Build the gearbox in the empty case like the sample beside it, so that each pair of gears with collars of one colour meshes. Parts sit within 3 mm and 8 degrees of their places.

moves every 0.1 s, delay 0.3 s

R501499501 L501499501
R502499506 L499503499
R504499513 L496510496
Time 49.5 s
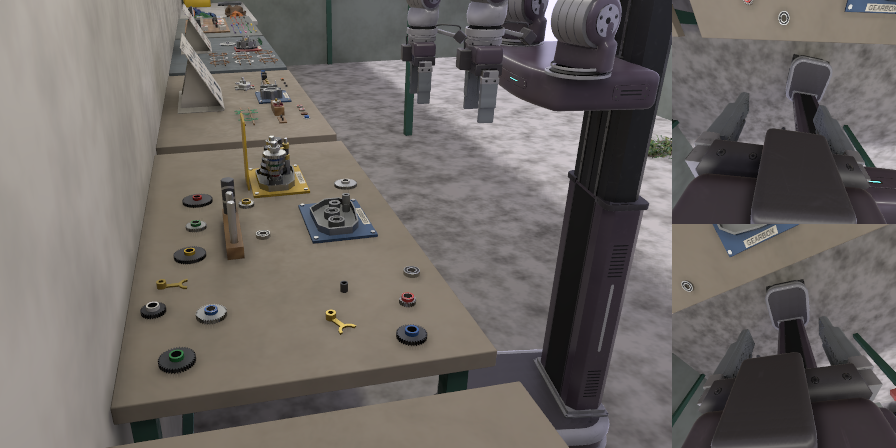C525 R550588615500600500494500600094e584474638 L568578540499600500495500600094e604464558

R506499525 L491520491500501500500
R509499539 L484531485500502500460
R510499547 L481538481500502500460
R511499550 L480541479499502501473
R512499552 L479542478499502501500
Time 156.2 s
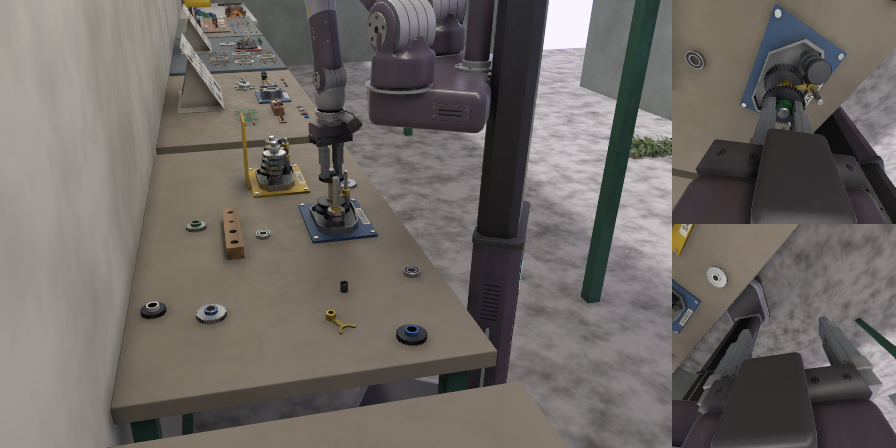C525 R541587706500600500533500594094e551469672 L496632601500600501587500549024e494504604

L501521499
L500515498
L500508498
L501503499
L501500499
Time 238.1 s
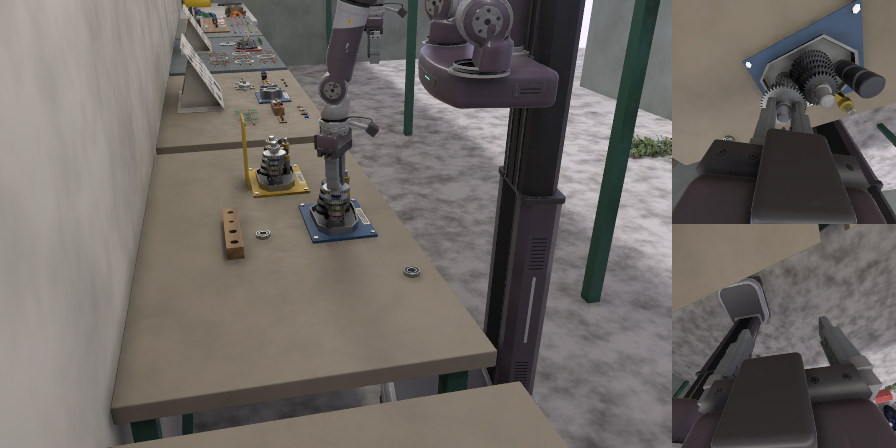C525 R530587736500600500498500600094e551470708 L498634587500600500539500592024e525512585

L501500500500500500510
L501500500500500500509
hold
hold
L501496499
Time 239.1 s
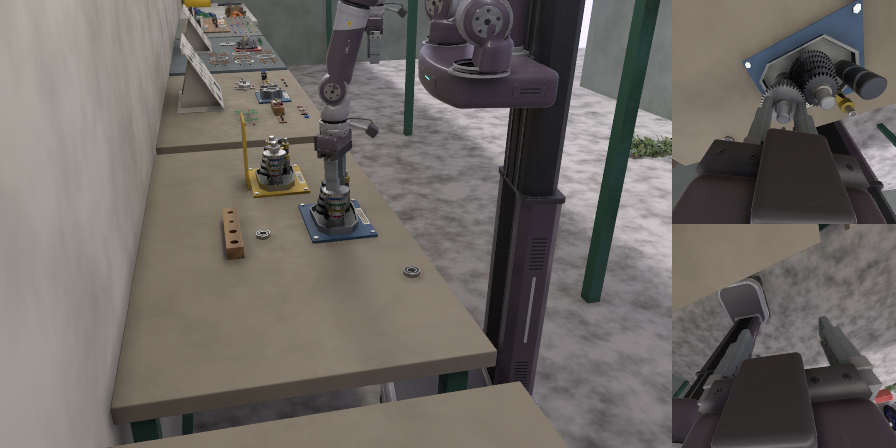C525 R530587736500600500498500600094e551470708 L498633587499600500539500592033e526511585

L522494471502499502515
L526502464502498503500
L528509462501498504500
L529513461501498504500
Re500500500 L529514462501498503500e527514476
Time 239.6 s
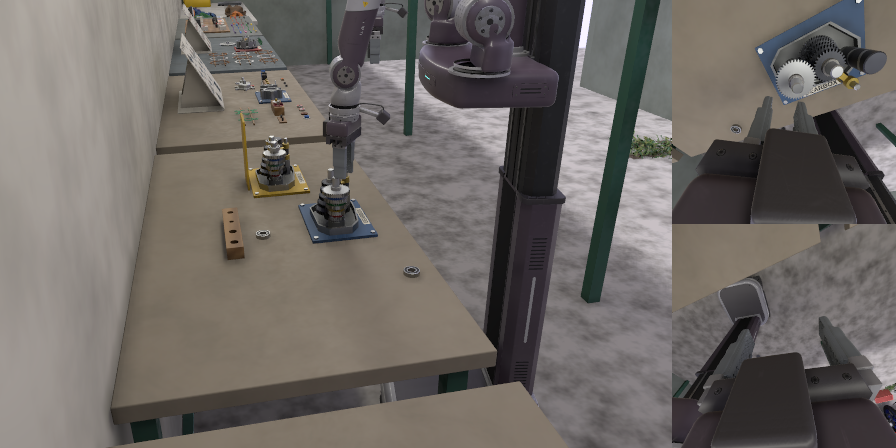C525 R530587736500600500498500600094e551470708 L504624579497600501538500592041e533502579

L528515465501498503500e517513475
Re501501499 L525516467501499503500e509512474
L524517468500499503500e506512470
Re500500501 L523517468500498503500e507513469
Re500500501 L525520466501498503500e512518467
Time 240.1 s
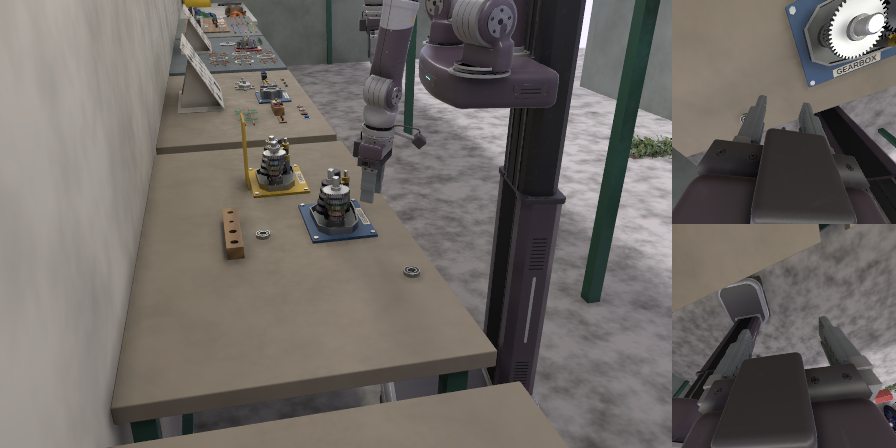C525 R530587736500600500498500600094e551470708 L519630559489599505535500594048e546507566

Re500500501 L525523465501498503500e516523467
Re500500501 L524527468500498503500e517527470
L520529472500498503500
L513525482
L507518491
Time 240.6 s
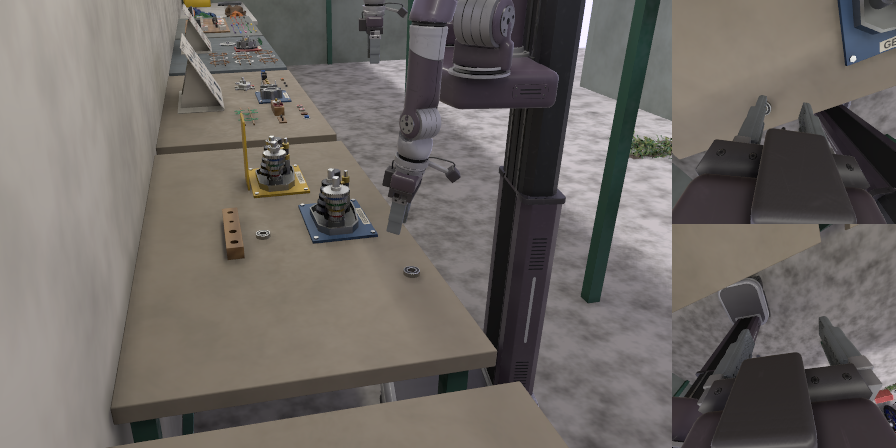C525 R530587736500600500498500600094e551470708 L532641541483598507532499595048e552516548

L503510497
hold
hold
hold
hold
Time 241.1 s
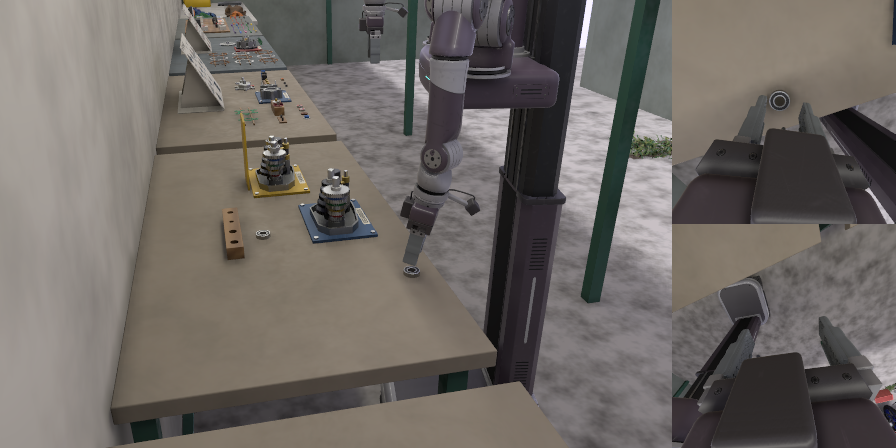C525 R530587736500600500498500600094e551470708 L539652532480598507531499595048e557528540

hold
hold
L499500500
hold
hold
hold
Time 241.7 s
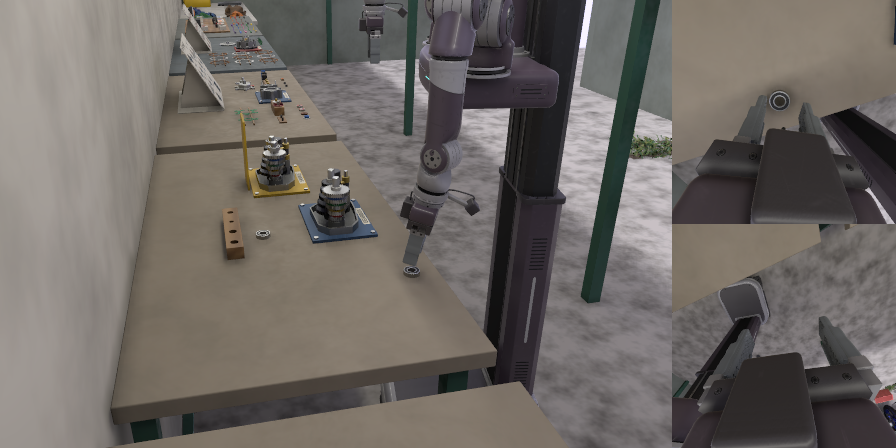C525 R530587736500600500498500600094e551470708 L539652532481598506531500595048e557528540

Re497497504 L501504498
L501508496
L501513497
L500516498
L500513499
L501508499
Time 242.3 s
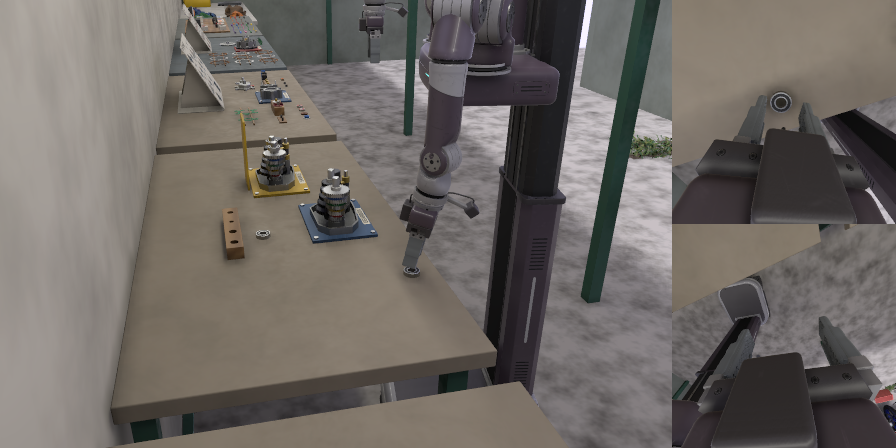C525 R530587736500600500498500600094e550469709 L539654531481598507531500595048e556530539

L501504500
hold
hold
hold
L500500500500500500460
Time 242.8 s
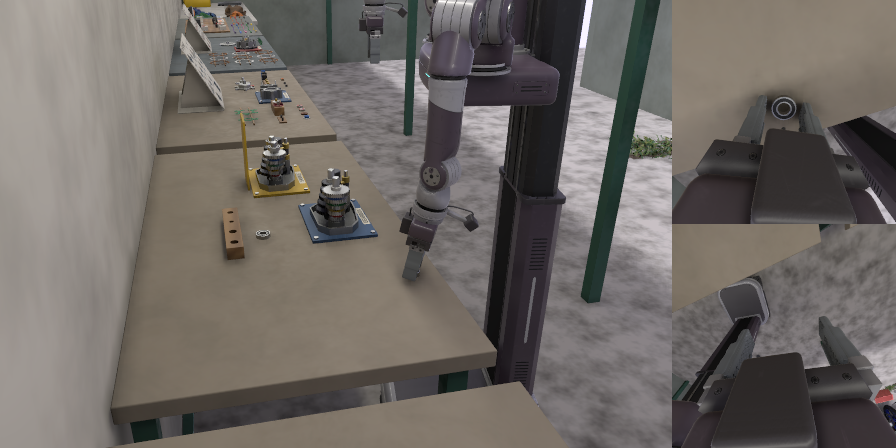C525 R530587736500600500498500600094e550469709 L539661531481598507531500595048e556536539

L500500500500500500460
L501499500500500500460
L501499500500500501490
L500499500500500501490
L500499500500500500490
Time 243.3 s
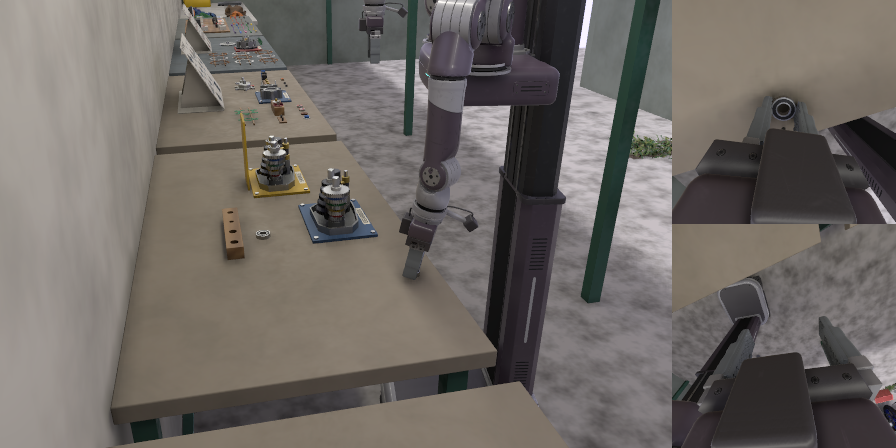C525 R530587736500600500498500600094e550469709 L538661531481598506531500595034e556536539

hold
hold
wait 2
L500492501
L499483503
L493474512
